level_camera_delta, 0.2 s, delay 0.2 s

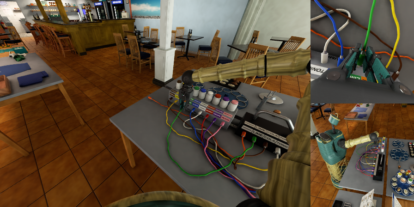R 201 529 622, 0 100 0, -76 0 65, 16. Base. Camera 1425, 0 62 78, 100 0 0

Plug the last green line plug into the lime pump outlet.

R518521512500502499484 B500500500
